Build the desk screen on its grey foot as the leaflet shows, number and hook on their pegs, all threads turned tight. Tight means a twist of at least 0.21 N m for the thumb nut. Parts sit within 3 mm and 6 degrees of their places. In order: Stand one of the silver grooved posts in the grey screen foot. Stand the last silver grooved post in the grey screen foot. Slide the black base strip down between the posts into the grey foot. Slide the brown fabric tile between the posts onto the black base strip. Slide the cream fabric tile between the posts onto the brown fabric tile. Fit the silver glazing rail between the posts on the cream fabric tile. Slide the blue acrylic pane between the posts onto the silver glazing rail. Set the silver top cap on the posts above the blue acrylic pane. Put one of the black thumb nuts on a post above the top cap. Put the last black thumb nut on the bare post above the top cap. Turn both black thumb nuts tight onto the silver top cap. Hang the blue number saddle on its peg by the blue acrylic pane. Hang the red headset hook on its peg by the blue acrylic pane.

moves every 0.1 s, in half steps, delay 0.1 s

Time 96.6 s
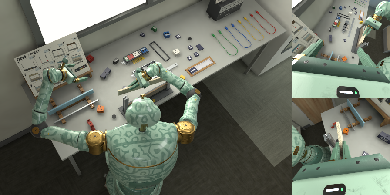C562 R501912480428563471463500593009e601895460 L427869479557561554568500427110e381874389

R501478498500498500500
R501456498500494500500
R501430498501490498500
R504416495501488498500
R518414489501486498500
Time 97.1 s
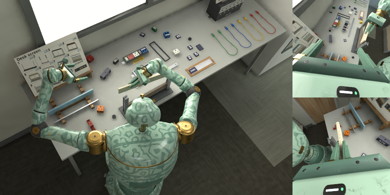C562 R501899479430563467457500590009e599888462 L427869479557561554568500427110e381874389

R538430480500484500500
R561468473500484500500
R573508468500486500500
R566528470500488500500
R547528477498490499500
